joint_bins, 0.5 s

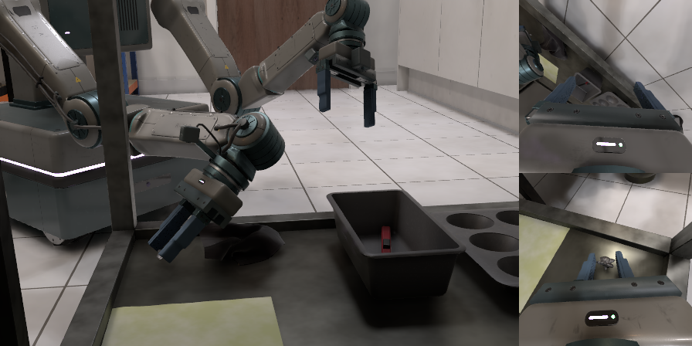R joints 45 -7 47 -53 -110 -75, 675 -302 29, -26 -72 -65, -94 34 0, 37. L joints 42 -5 84 22 -104 1, 724 113 166, 29 -43 -86, 24 90 -37, 110. Torso joints 75. Camera 1285 -788 354, -63 73 -27, 76 65 -3

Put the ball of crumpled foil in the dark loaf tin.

150 126 136 166 135 157 84 128 128 128 128 128 128 255 128
